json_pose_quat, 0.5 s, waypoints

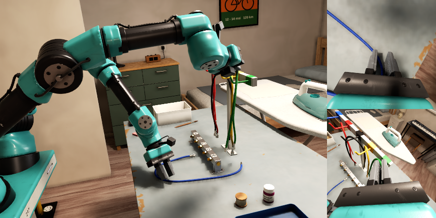R 899 -178 1212, 69 63 -36, 72 -56 41, 5. L 652 -151 835, 27 -55 -79, -90 -44 0, 22. Camera 568 -961 1370, 11 94 -33, 98 -15 -9
{"right": {"position": [0.899, -0.178, 1.212], "rotation": [0.083, -0.682, -0.462, -0.561], "gripper": 0.005}, "left": {"position": [0.652, -0.151, 0.835], "rotation": [0.173, 0.801, -0.502, 0.277], "gripper": 0.022}}

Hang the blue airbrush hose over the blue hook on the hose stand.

{"right": {"position": [0.920, -0.177, 1.180], "rotation": [0.084, -0.685, -0.457, -0.561], "gripper": 0.017}, "left": {"position": [0.652, -0.151, 0.821], "gripper": 0.000}}
